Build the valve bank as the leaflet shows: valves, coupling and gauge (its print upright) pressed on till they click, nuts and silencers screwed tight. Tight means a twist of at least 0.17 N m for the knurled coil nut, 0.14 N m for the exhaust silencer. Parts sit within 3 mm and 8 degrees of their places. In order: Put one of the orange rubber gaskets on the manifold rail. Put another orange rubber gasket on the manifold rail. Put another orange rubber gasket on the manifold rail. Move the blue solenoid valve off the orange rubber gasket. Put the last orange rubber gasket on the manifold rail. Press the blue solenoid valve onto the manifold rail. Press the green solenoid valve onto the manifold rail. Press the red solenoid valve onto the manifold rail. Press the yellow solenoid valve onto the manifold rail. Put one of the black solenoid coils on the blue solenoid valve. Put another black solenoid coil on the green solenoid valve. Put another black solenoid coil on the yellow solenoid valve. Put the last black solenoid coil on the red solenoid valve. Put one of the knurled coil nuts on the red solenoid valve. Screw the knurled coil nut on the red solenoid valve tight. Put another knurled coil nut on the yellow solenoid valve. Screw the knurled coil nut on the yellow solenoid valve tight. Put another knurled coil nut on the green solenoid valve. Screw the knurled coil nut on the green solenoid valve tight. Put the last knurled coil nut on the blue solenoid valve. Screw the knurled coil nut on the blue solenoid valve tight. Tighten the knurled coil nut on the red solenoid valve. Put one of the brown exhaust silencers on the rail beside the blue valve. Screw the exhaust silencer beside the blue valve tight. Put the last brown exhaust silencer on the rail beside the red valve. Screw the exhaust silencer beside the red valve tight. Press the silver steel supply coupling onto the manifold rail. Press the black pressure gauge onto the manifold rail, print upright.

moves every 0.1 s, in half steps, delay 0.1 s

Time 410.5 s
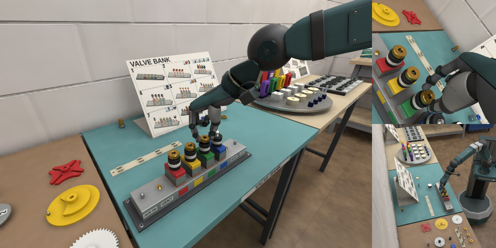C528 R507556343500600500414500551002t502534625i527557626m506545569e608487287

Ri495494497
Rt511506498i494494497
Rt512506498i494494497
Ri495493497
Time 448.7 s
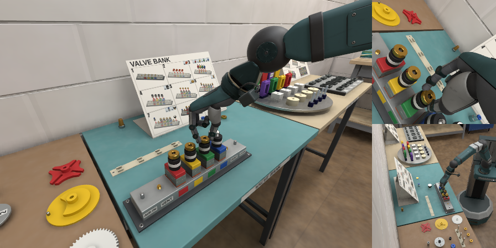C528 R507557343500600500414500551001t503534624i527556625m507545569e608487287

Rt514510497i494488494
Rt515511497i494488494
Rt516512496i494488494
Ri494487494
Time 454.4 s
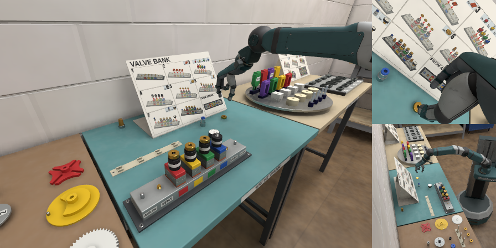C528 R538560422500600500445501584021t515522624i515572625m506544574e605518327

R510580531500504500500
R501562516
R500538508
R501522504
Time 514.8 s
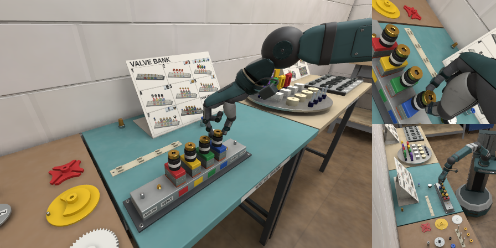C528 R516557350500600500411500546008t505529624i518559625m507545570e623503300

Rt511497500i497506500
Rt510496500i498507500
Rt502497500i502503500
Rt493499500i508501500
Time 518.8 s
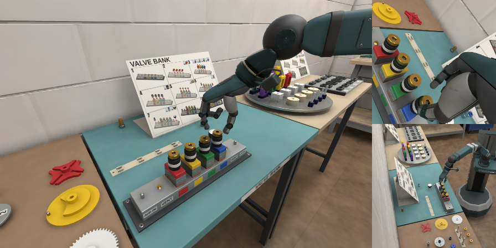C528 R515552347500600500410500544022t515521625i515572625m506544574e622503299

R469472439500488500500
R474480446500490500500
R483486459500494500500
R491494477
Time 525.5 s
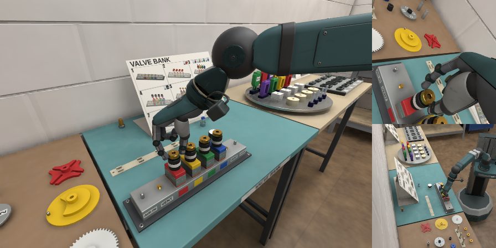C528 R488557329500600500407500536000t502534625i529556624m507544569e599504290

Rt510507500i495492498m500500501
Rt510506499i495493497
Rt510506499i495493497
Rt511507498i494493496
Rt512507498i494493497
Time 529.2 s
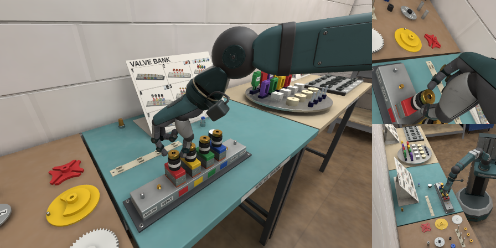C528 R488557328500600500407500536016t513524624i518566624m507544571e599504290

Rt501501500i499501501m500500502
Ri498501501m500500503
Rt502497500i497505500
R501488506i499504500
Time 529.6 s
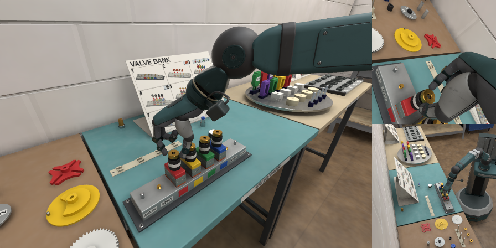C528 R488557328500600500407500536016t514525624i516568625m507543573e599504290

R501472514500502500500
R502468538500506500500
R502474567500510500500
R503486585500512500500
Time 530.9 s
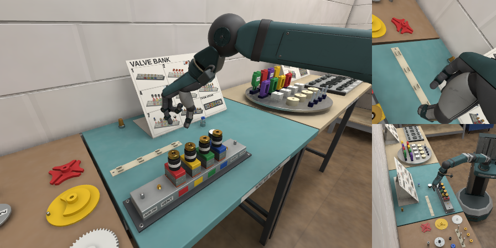C528 R490552354500600500412500548021t515522624i515571625m507544574e593519303

B500500498
B500500492
B500500480
R500500502 B500500466
B500500454
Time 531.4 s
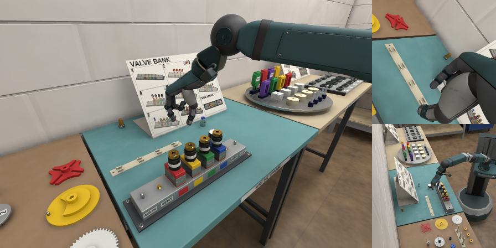C528 R493552361500600500414500551021t515522624i515571625m507544574e594519305

R500500502 B500500444
R500500502 B500500435
B500500427
R502500502 B500500422
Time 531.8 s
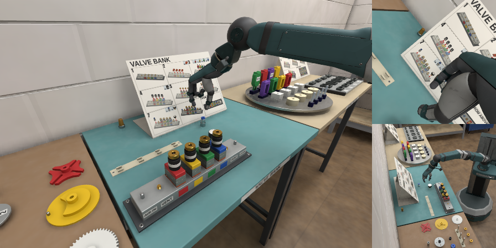C528 R514552394500600500425500566021t515522624i515571625m507544574e603520321

B500500418
B500500417
B500500419
B500500423
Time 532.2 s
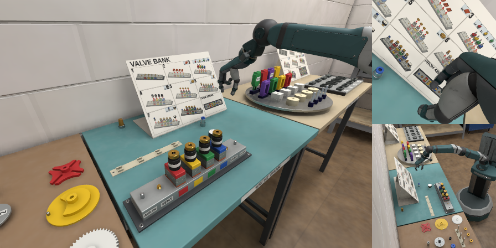C528 R543552424500600500440500580021t515522624i515571625m507544574e613519332

B500500429
B500500437
B500500447
R498500500 B500500457
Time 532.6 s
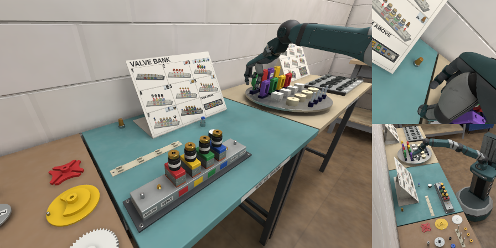C528 R575552447500600500457500590021t515522624i515571625m507544574e627519343

R498500498 B500500469
B500500483
R500498498 B503500494
R498498498 B513500500
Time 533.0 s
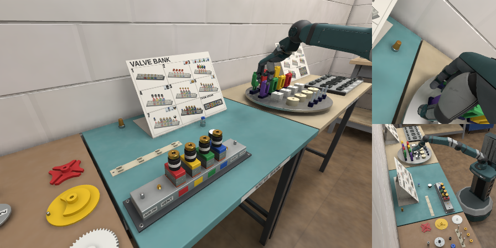C528 R589552454500600500464500593021t515522624i515571625m507544574e634519348

B528500501
B542500501
R498504502 B553500500
B560500500
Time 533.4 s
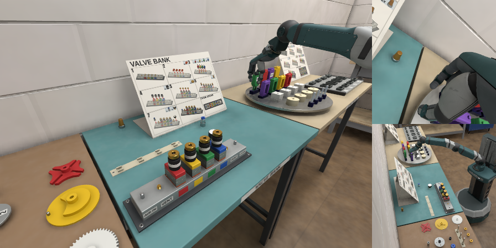C528 R578552460500600500464500593021t515522624i515571625m507544574e625519352

B562500500
B558500501
B549500501
B537500500
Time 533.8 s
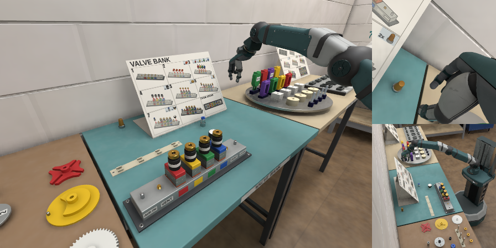C528 R556552471500600500464500593021t515522624i515571625m507544574e604519364

B522500500
hold
hold
hold
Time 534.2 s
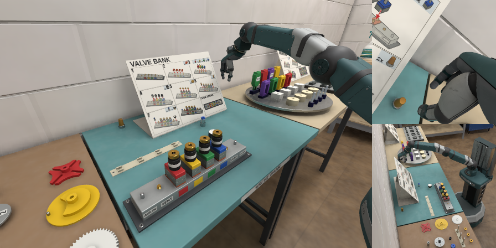C528 R550552475500600500464500593021t515522624i515571625m507544574e595519369

hold
R494528501t501501500
R493554504t501505499i500496499m500500499
R489576504500498500500t501500500i500499500m499500500
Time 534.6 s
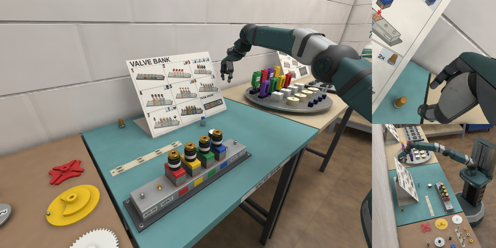C528 R549555475500600500464500593020t515522624i515571625m507544574e595519369

R487578505t500503500i500497500m500500499
R490562502t500506499i500494499m500500497
R495542503t500499500i500501500m500500501
R498522502t500497501
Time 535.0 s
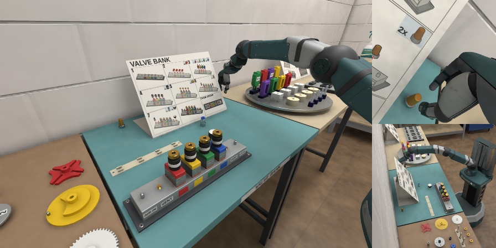C528 R547569476500600500463500593013t515527623i516566625m506544572e594519368

R498514500
hold
hold
hold
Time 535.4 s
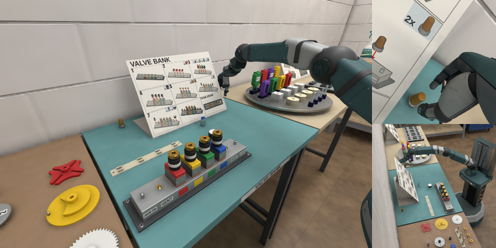C528 R547572476500600500463500593019t515523625i516570625m506544574e594519369

R496512501
R492526500500498500500
R492536500
R496536501
R500528500
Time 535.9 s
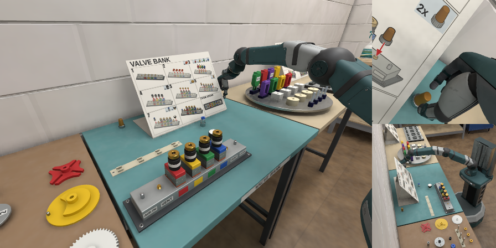C528 R545576476500600500462500593019t515523625i516570625m506544574e593521369

R500520500
R500510500
R500504500
hold
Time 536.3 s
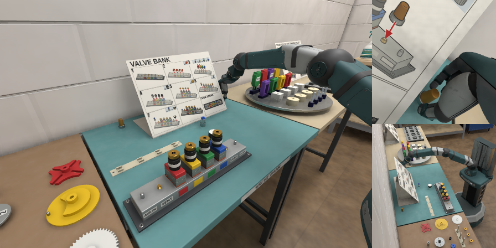C528 R545581476500600500462500593019t515523625i516570625m506544574e593521369

hold
Rt500506500i500496500
hold
Rt500506500i500496500
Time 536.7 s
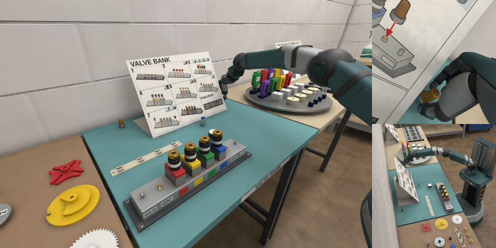C528 R545581476500600500462500593015t515526625i516569625m506544574e593521369

Rt500505500i500496500
Rt500504500i500496500
Rt500505500i500496500
Rt499500500i500496500
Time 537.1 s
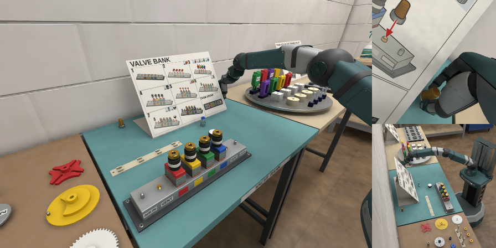C528 R545581476500600500462500593008t515531625i516564625m506544574e593521369

Rt500503499i500498499
Rt501508498i501494498m500500498
Rt501513496i501490497m500500497
Ri501490497m500500497
Ri501489497m500500497
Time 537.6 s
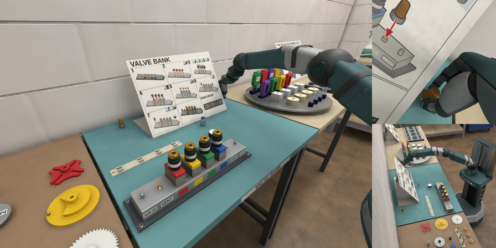C528 R545581476500600500462500593005t515533624i515563625m506544572e593521369

Rm500500497
Rm500500497
R500498500m500500497
R500494500
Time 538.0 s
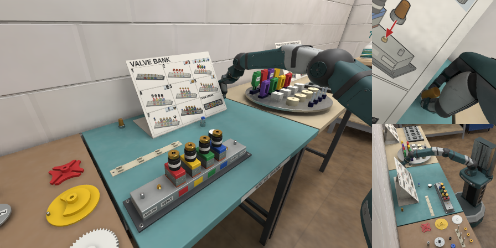C528 R545581476500600500462500593005t515533624i515563625m506544569e593521369

R502486498m500500497
R503468495
R507448486m500500497
R518442459
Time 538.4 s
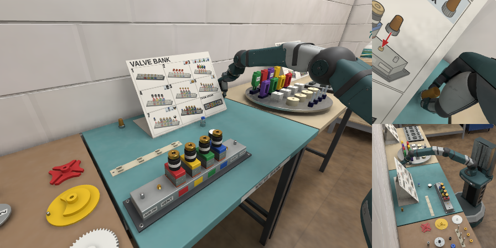C528 R546575475500600500462500593005t515533624i515563625m506544565e594518368

R528450431
R538466408m500501498
R538482400
R530494398498498498500
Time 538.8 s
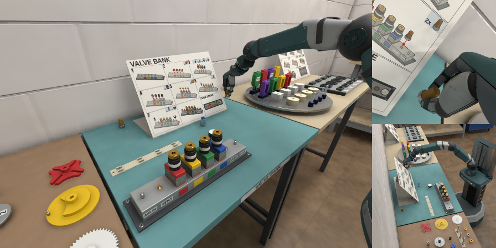C528 R552568461500600501462499593006t516533624i515563625m506545563e598502357

R514496393498496498500
R496496393498492498500
R478496392498488498500
R462496398498486498500
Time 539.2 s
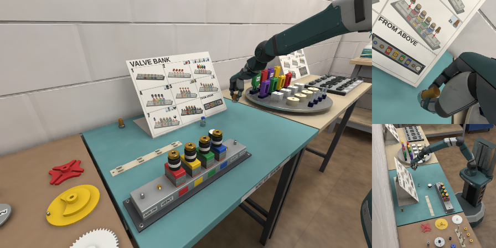C528 R553567437500600500457500591006t516533624i515563625m506545562e605486336

R451496400498484500500
R443494404498482500500
R439494404500480500500
R439494404500480500500
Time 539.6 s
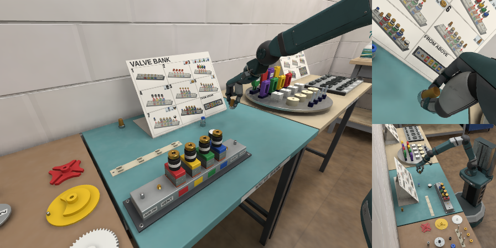C528 R545566420500600500448500586006t516533624i515563625m506545562e606482328

R445494401498480498500
R448492398498480498500
R451492394498478500500
R457494392498478500500
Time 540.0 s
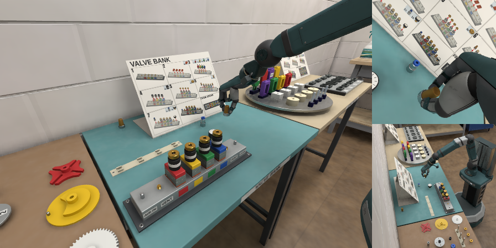C528 R535564400500600500436500577006t516533624i515563625m507545562e607479318

R463494391498478500500
R471492390498478500500
R477492388498478500500
R481494390498478500500
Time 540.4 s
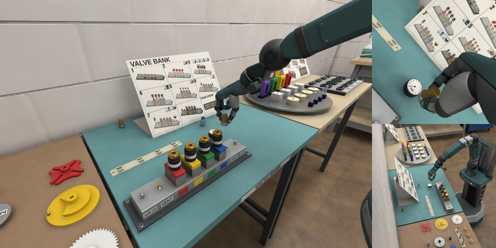C528 R529563379500600500425500567006t516533624i515563625m507545562e612476309

R483496397498480500500
R485500417498484500500t499510497i502488496
R488502441498488500500
R491504467
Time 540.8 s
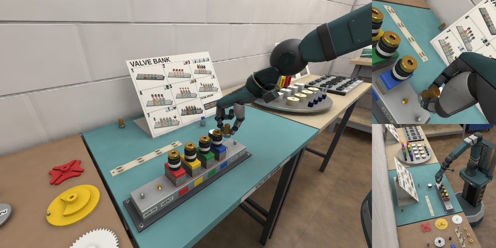C528 R526563360500600500417500556006t515533624i515563625m506545562e620475301

R494506483
R496504493500498500500
hold
hold
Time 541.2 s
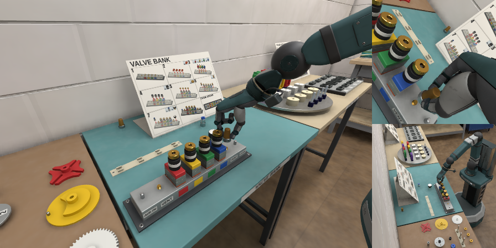C528 R526564358500600500416500555006t514533624i515562625m507545562e620475301

hold
hold
R502516498
R504530497
R502530498
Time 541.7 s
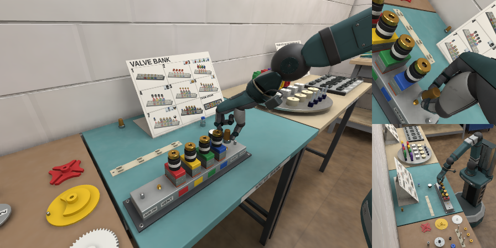C528 R526566357500600500416500554006t514533624i515562625m507545562e620475301

R500522500t502511497
R500514500
R500510500
R500506500
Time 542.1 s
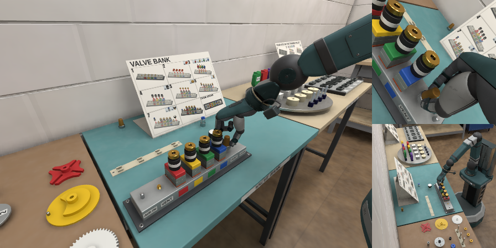C528 R526570357500600500416500554006t515533624i515562625m506545562e618475302

R500504500
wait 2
Rt501504499i501497499m500500501
Rt500496500i500504500m500500502
Rt498496500i501504500m500500503
Rt494497500i506502500
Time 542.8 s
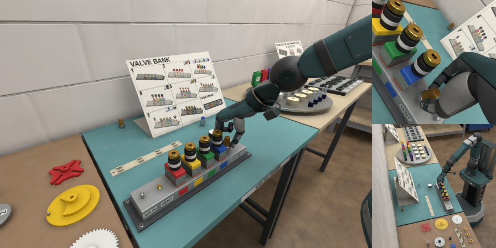C528 R526571357500600500416500554010t515530624i516565625m507545564e617475302

Rt489502500i510498500m500500502
Rt488505500i512495500m500499502
Rt492507500i508494500
Rt499508499i502493499m500500502
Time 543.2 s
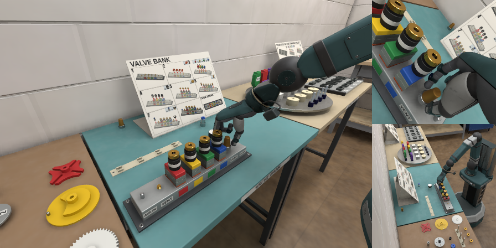C528 R526571357500600500416500554005t502533625i529561625m507544567e617475302

Rt505509499i496491498
Rt507510499i494491498
R500500500t508506500i496494499
Ri496495498
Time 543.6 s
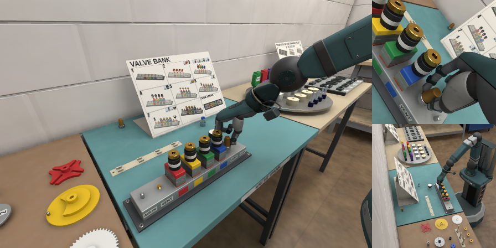C528 R526571357500600500416500554000t503537625i526557625m506545568e617475302

Rt509505499
Rt510505498i496495497m500500501
Rt510506498i495495497
Rt511507498i495494498
